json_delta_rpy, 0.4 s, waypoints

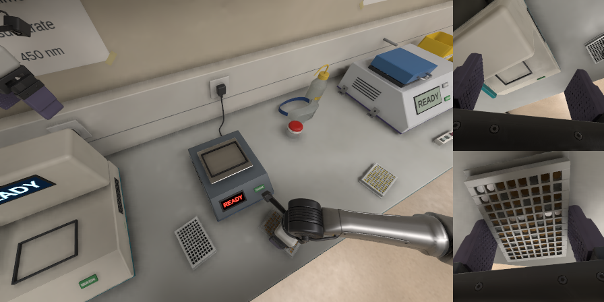R 359 -131 22, 0 0 -100, 89 -46 0, 81. L 378 463 380, 0 0 -100, 0 -100 0, 94. Base. Camera 228 19 609, 53 15 -84, 27 -96 0

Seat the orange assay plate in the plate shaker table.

{"right": {"position": {"x": 0.0, "y": 0.0, "z": 14.0}, "rotation": {"roll": 0.0, "pitch": -0.2, "yaw": 0.1}, "grip": 0.75}, "base": {"forward": 0.5, "left": -0.4, "turn_left": 0.0}}
